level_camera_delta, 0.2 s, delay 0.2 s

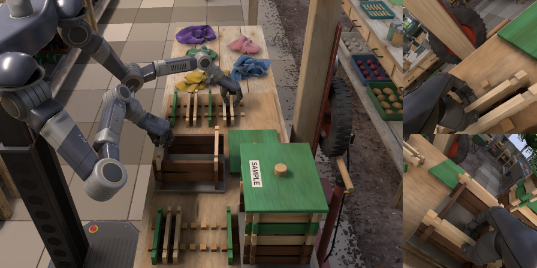R -168 863 1013, 1 100 0, 100 -1 -1, 12, tips 15 33 125, 23 61 125, 6 60 126, -10 42 56, -22 42 51. L 101 970 1402, 3 100 0, -100 3 3, 15, tips 15 -32 125, 24 -62 126, 6 -62 125, -10 -40 66, -21 -39 60. Base. Camera 1025, -2 63 78, 100 3 0

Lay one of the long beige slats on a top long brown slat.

R517483478500500500508t500496500i500503500m500503500r500499505l501498506 L500503499500500500485t500491498i499506499m500504499r500500500l500500500 B500500500
